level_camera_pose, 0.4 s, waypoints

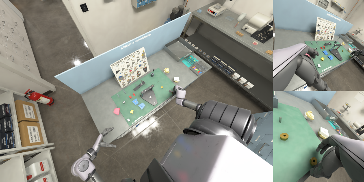R 409 915 398, 0 100 0, 42 0 91, 54, tips 15 12 125, 24 81 125, 5 81 125, -11 40 66, -27 38 59. L -165 718 -37, 82 55 16, 32 -21 -92, 96, tips 15 12 123, 26 -105 124, 5 -106 125, -16 -106 122, -40 -102 103. Base. Head -48 66. Camera 962, 0 91 41, 100 0 0
R602729350500600500542500591054t500500500i500500500m500500500r500500500l500500500 L459679241582555516532479408096t500500500i500500500m500500500r500500500l500500500 B500500500 E500500

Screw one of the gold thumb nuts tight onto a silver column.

R602729350500600500542500591052t500503500i500498500m500498500 L459680241
